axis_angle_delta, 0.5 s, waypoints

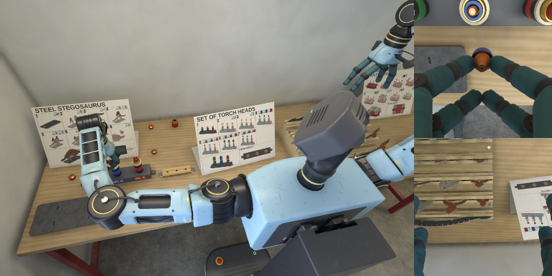R 328 -341 532, 0 0 -100, 0 100 0, 112, tips 19 -66 131, 19 66 131, -19 66 131, -19 -66 131. L 392 590 192, -1 -1 -100, 1 -100 1, 12, tips 19 13 131, 19 -15 131, -19 -8 129, -19 6 128. Base. Camera -181 344 922, 66 -17 -74, -20 -98 5

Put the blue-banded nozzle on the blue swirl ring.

right position: 0.0 0.0 0.0
left position: 3.7 1.1 -2.0; rotation: 0.57 -0.82 -0.02 0.9; gripper: 0.0; thumb: 0.0 -0.6 -0.2; index: 0.0 0.8 -0.3; middle: 0.0 0.1 0.0; ring: 0.0 -0.1 -0.1
base: 0.0 0.0 0.0
